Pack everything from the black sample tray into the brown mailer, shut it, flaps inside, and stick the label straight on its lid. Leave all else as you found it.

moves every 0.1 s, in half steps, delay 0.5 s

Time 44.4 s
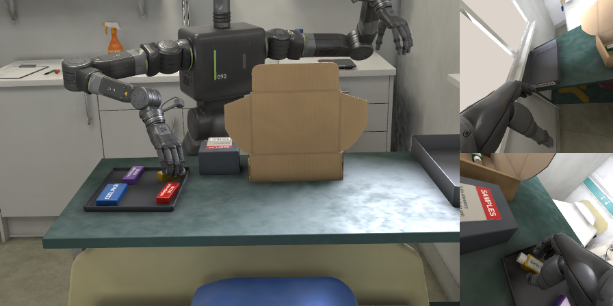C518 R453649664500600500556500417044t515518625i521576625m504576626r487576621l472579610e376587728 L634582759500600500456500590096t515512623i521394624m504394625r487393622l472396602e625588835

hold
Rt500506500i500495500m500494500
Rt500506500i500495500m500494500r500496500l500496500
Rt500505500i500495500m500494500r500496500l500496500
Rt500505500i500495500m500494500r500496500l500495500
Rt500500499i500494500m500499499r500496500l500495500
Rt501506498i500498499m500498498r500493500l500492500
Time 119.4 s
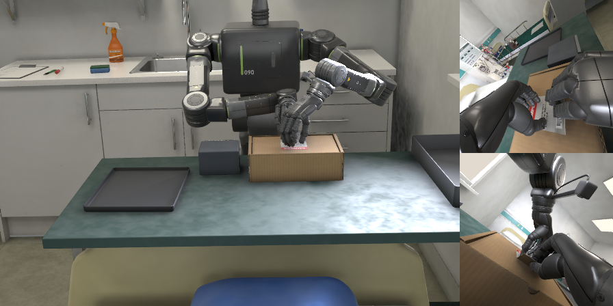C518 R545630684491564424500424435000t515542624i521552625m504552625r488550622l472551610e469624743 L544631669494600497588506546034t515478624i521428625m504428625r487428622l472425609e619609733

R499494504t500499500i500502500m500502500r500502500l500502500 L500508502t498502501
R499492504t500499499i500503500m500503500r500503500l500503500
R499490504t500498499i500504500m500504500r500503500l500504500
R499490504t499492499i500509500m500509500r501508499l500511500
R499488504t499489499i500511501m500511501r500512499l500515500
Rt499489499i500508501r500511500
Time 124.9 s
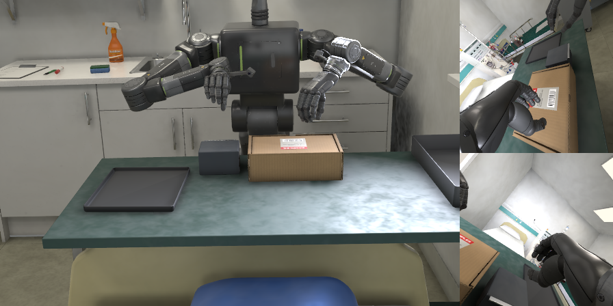C518 R492608698497571429497429429024t515527624i521566625m504566625r488567622l472569610e418612760 L561617684494600496584507554035t515478625i521428625m504428625r487428622l472425609e637604744

L595476512498482500500
L561482508500488500500
hold
L498498502500500500500
hold
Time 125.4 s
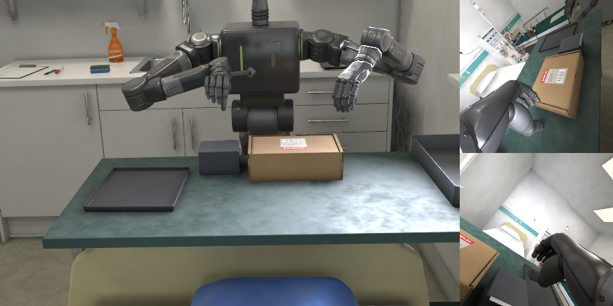C518 R492608698497571429497429429024t515527624i521566625m504566625r488567622l472569610e418612760 L587611687494600495573508567035t515478625i521428625m504428625r487428622l472425609e651598760

L498498502
hold
hold
hold
hold
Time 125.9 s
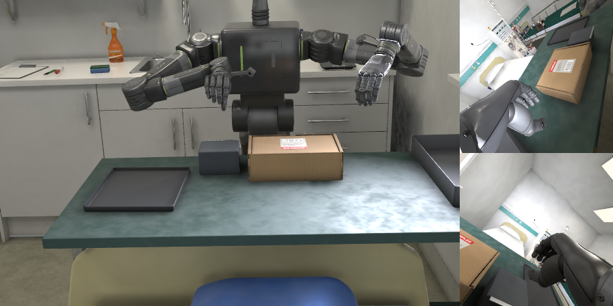C518 R492608698497571429497429429024t515527624i521566625m504566625r488567622l472569610e418612760 L600608688494600494567509573035t515478625i521428625m504428625r487428622l472425609e656594768

hold
hold
hold
hold
hold
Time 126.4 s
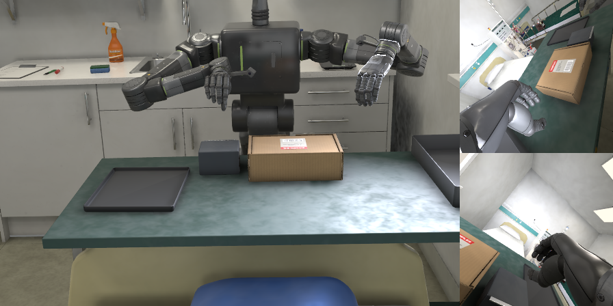C518 R492608698497571429497429429024t515527624i521566625m504566625r488567622l472569610e418612760 L600608688494600493567509573035t515478625i521428625m504428625r487428622l472425609e656594768

hold
hold
hold
hold
hold
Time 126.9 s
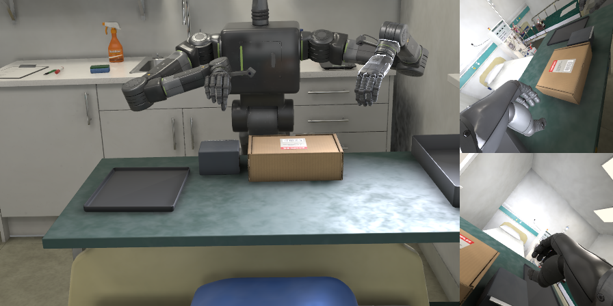C518 R492608698497571429497429429024t515527624i521566625m504566625r488567622l472569610e418612760 L600608688494600493567509573035t515478625i521428625m504428625r487428622l472425609e656594768

done
